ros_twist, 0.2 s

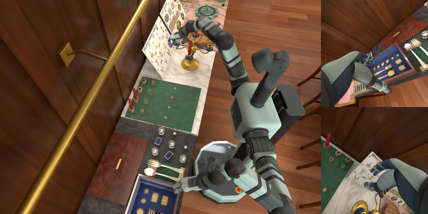R 429 -507 370, 1 1 -100, 85 -52 0, 30, tips 12 18 104, 20 61 105, 5 60 105, -9 34 55. L 424 369 355, 0 0 -100, -100 -1 0, 81, tips 13 10 103, 18 -89 104, 3 -89 105, -11 -90 102. Base. Camera 524 618 1344, 0 -56 -83, -100 3 -2

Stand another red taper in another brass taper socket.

right_twist: {linear: {x: 0.086, y: 0.046, z: -0.057}, angular: {x: 0.00, y: 0.00, z: 0.00}}
right_gripper: {position: 0.031}
right_thumb: {thumb_x: 0.000, thumb_y: 0.000, thumb_z: 0.000}
right_index: {index_x: 0.000, index_y: 0.000, index_z: 0.000}
right_middle: {middle_x: 0.000, middle_y: 0.000, middle_z: 0.000}
right_ring: {ring_x: 0.000, ring_y: 0.000, ring_z: 0.000}
left_twist: {linear: {x: -0.003, y: -0.003, z: 0.002}, angular: {x: 0.00, y: 0.00, z: 0.00}}
left_gripper: {position: 0.081}
left_thumb: {thumb_x: 0.000, thumb_y: 0.000, thumb_z: 0.000}
left_index: {index_x: 0.000, index_y: 0.000, index_z: 0.000}
left_middle: {middle_x: 0.000, middle_y: 0.000, middle_z: 0.000}
left_ring: {ring_x: 0.000, ring_y: 0.000, ring_z: 0.000}
cmd_vel: {linear: {x: 0.000, y: 0.000}, angular: {z: 0.00}}
